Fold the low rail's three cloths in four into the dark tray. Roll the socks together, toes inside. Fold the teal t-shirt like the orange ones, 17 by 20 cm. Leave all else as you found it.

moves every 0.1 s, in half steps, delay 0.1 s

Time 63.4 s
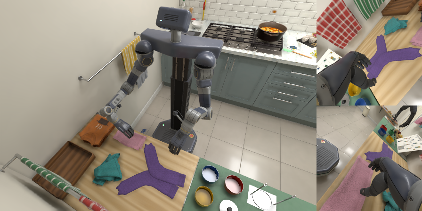C549 R425758413500600500590500456075t515502624i521592625m504591625r487592622l472594607e424717492 L511726364500600500572500569047t515484624i521422625m504422625r487422622l472420609e568725426

R501544502
R503546503
R503542503
R501524502
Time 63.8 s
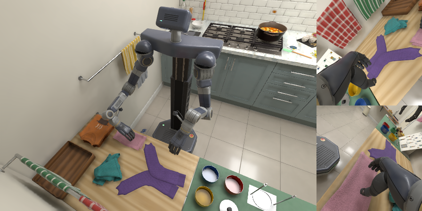C549 R425769413500600500590500456075t515502624i521592625m504591625r487592622l472594607e426719492 L511726364500600500572500569047t515484624i521422625m504422625r487422622l472420609e568725426

hold
hold
R501498502
hold
R501500502
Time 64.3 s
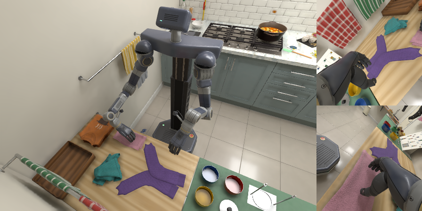C549 R425772413500600500590500456075t515502624i521592625m504591625r487592622l472594607e427719492 L511726364500600500572500569047t515484624i521422625m504422625r487422622l472420609e568725426

hold
R500502502
hold
R502500500
R502500500
R501502502
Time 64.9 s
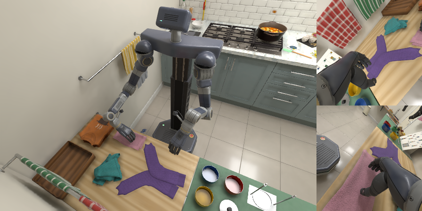C549 R425772413500600500590500456075t515502624i521592625m504591625r487592622l472594607e427719492 L511726364500600500572500569047t515484624i521422625m504422625r487422622l472420609e568725426

hold
hold
R502502500
hold
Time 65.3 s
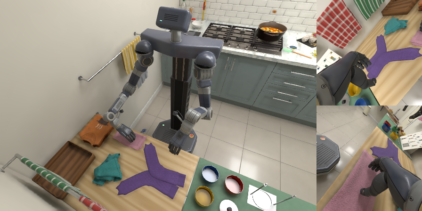C549 R425773413500600500590500456075t515502624i521592625m504591625r487592622l472594607e427719492 L511726364500600500572500569047t515484624i521422625m504422625r487422622l472420609e568725426

hold
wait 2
R501502502
R501504502
R500504502
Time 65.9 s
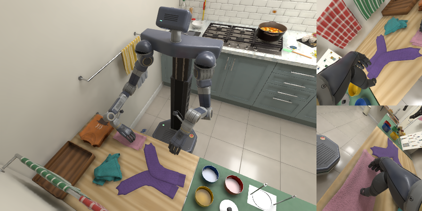C549 R425774413500600500590500456075t515502624i521592625m504591625r487592622l472594607e428719492 L511726364500600500572500569047t515484624i521422625m504422625r487422622l472420609e568725426

R500504502
R502504500
R502504500
R501504502
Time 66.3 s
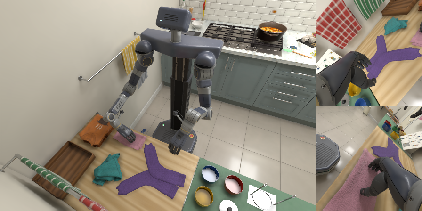C549 R425775413500600500590500456075t515502624i521592625m504591625r487592622l472594607e428720492 L511726364500600500572500569047t515484624i521422625m504422625r487422622l472420609e568725426

R501504502
R501506502
R501506502
R501504502
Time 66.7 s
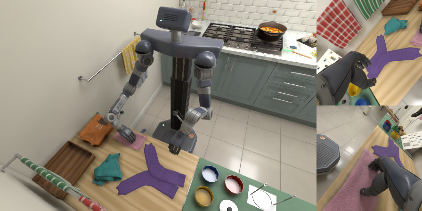C549 R425776413500600500590500456075t515502624i521592625m504591625r487592622l472594607e428720492 L511726364500600500572500569047t515484624i521422625m504422625r487422622l472420609e568725426

R501504502
R501506502
R501508502
R501510502500500500500
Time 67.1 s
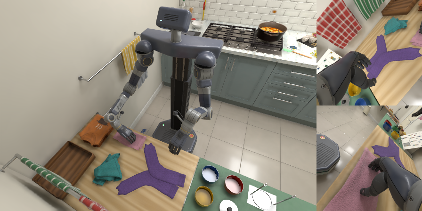C549 R425777413500600500590500456075t515502624i521592625m504591625r487592622l472594607e428720492 L512726364500600500572501569047t515484624i521422625m504422625r487422622l472420609e568725426

R501498502m501501501
hold
Ri501500501
hold
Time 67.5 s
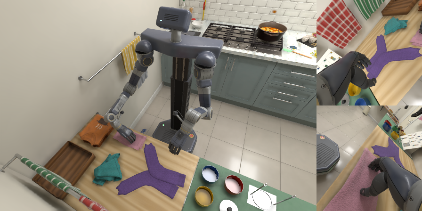C549 R425777413500600500590500456075t515502624i521592625m504592625r487592622l472594607e428720492 L512726364500600500572500569047t515484624i521422625m504422625r487422622l472420609e568725426

hold
Ri500499500m500501500
Rt500506500i500498499m500495500r500495500l500491502
hold
Rt500506500i500496500m500495500r500495500l500492501
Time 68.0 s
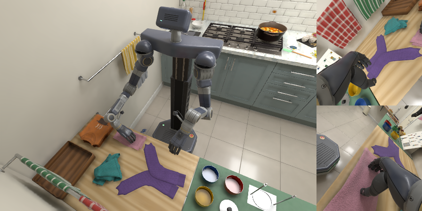C549 R425777413500600500590500456071t515504624i521591625m504590625r487589622l472588609e428720492 L512726364500600500572500569047t515484624i521422625m504422625r487422622l472420609e568725426

R500502502t500506500i500494500m500495500r500495500l500495500
R500504502i500494500m500495500r500495500l500496500
Rt500505500i500495500m500495500r500495500l500496500
Rt500505500i500494500m500495500r500495500l500496500
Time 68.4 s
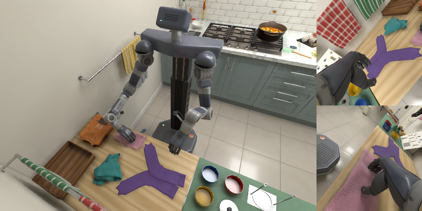C549 R425777413500600500590500456062t515509624i521586625m504585625r488583622l472581609e428720491 L512726364500600500572501569047t515484624i521422625m504422625r487422622l472420609e568725426

R500502502t500505500i500494500m500495500r500495500l500496500
Rt500505500i500495500m500495500r500495500l500496500
Rt500505500i500495500m500495500r500495500l500496500
Rt500505500i500495500m500495500r500495500l500496500
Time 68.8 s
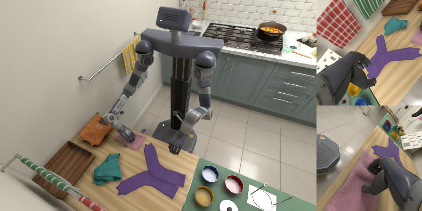C549 R425777413500600500590500456053t515513624i521581625m504580625r488577622l472576609e428720491 L512726364500600500572500569047t515484624i521422625m504422625r487422622l472420609e568725426

Rt500505500i500495500m500495500r500495500l500495500
Rt500505500i500495500m500495500r500495500l500495500
Rt500505500i500495500m500495500r500495500l500495500
Rt500505500i500495500m500495500r500495500l500495500
